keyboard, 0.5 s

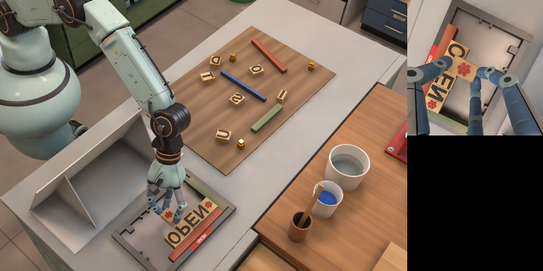R -93 1039 570, -9 90 -42, -70 24 67, 30, tips 0 -47 147, 8 6 148, -9 6 147. Base. Camera 1116, 1 79 62, 100 -1 0

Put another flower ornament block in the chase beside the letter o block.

> a14 f23 s51 q1 x15
